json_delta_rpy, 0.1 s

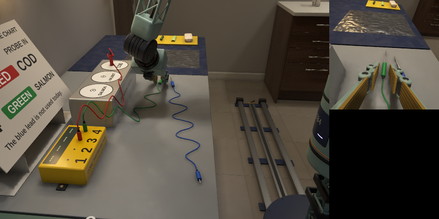R 747 -243 28, -9 -75 -65, -99 13 0, 30. Base. Camera 607 932 526, 9 -87 -48, -100 -10 -1

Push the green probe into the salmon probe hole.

{"arm": {"rotation": {"roll": 0.4, "pitch": 0.1, "yaw": -0.1}, "grip": 0.00}}
